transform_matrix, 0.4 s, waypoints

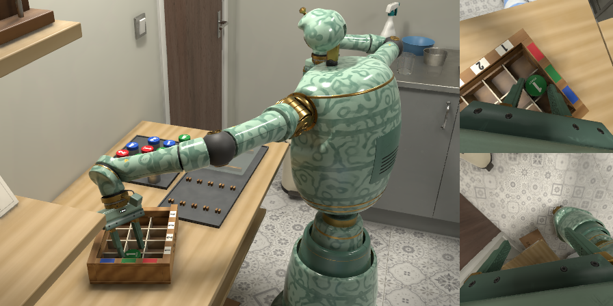R 341 -353 990, 0 0 -100, -100 8 0, 110. L 202 780 928, -41 8 -91, 19 98 0, 48. Base. Camera -695 1463 1820, 56 -68 -48, -77 -64 1
right matrix: -0.078 -0.997 0.003 0.341 -0.997 0.078 0.000 -0.353 0.000 -0.003 -1.000 0.990; gripper: 0.110
left matrix: -0.889 0.194 -0.415 0.202 0.177 0.981 0.080 0.780 0.422 -0.003 -0.906 0.928; gripper: 0.048
base: 0.000 0.000 0.000

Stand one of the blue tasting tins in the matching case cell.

right matrix: -0.078 -0.997 0.002 0.341 -0.997 0.078 0.000 -0.353 0.000 -0.002 -1.000 0.990
left matrix: -0.807 0.478 -0.347 0.240 0.444 0.878 0.179 0.757 0.390 -0.010 -0.921 0.959; gripper: 0.053
